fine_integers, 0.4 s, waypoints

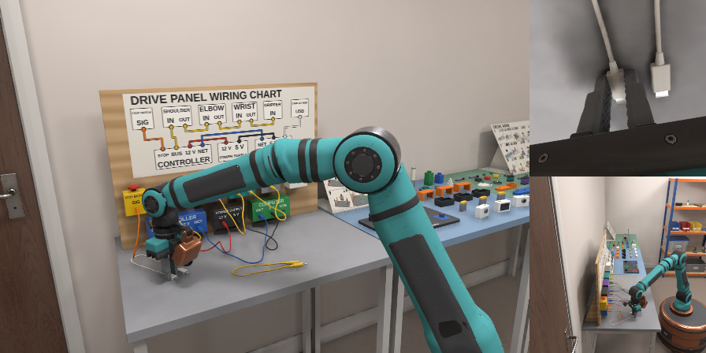R 536 643 12, 0 0 -100, 68 -73 0, 15. Camera -416 562 517, 95 -20 -24, -22 -98 -4
53629,64280,1232,29244,11462,-23,1492

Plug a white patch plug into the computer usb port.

48224,63523,3395,30358,8042,-45,0
